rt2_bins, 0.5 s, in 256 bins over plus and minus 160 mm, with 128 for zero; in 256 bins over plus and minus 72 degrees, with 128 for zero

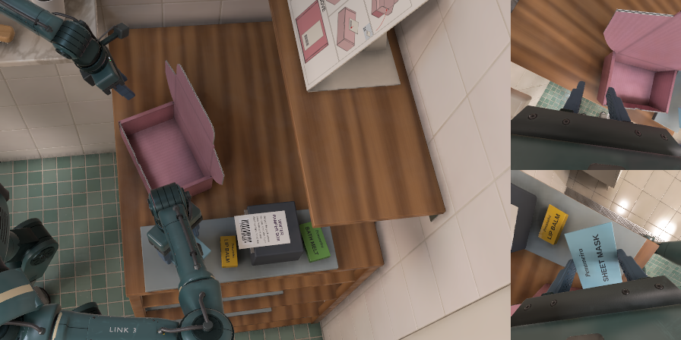R 405 -189 834, 4 -15 -99, -98 -19 -1, 74. L 501 179 897, 38 -20 -90, -19 -97 14, 40. Base. Camera 176 -526 2156, 32 27 -91, 80 -59 11

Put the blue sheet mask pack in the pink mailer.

0 127 130 139 128 128 128 106 128 128 128 128 128 128 162 128 128 128
